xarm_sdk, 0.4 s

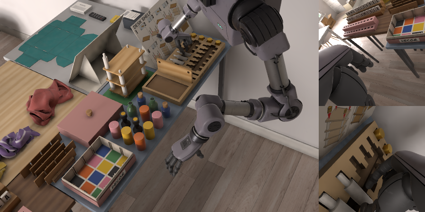R -29 -551 60, -15 41 -90, -83 -55 -12, 14, tips 15 26 124, 22 66 125, 5 44 74, -11 40 66, -27 38 59. L 333 301 322, -6 7 -100, -99 13 7, 96, tips 15 12 123, 26 -105 124, 5 -106 125, -16 -106 122, -40 -102 103. Base. Camera 564 931 1377, -17 -65 -75, -93 35 -9
right.set_servo_cartesian([-28.6, -551.0, 60.2, -172.7, 25.0, -53.2])
right.set_gripper_position(121)
right.move_thumb(15.0, 26.2, 123.8)
right.move_index(22.2, 66.0, 125.0)
right.move_middle(5.0, 43.6, 73.7)
right.move_ring(-11.3, 40.2, 65.7)
right.move_little(-27.0, 37.5, 59.4)
left.set_servo_cartesian([333.3, 300.5, 321.7, 176.0, 3.6, -97.6])
left.set_gripper_position(850)
left.move_thumb(15.0, 12.0, 123.1)
left.move_index(25.9, -105.4, 124.4)
left.move_middle(5.0, -106.2, 125.3)
left.move_ring(-16.1, -106.3, 121.7)
left.move_little(-39.7, -102.0, 103.2)
base.move(0.0, 0.0, 0.0)

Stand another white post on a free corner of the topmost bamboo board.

right.set_servo_cartesian([-28.1, -551.3, 50.9, -172.7, 24.9, -53.3])
right.set_gripper_position(122)
right.move_thumb(15.1, 25.9, 124.3)
right.move_index(22.5, 67.2, 125.4)
right.move_middle(5.0, 43.6, 74.2)
right.move_ring(-11.3, 40.2, 66.3)
right.move_little(-27.1, 37.7, 59.2)
left.set_servo_cartesian([333.4, 300.6, 321.8, 176.0, 3.6, -97.6])
left.move_thumb(15.0, 11.9, 123.1)
base.move(-0.1, -0.1, 0.0)
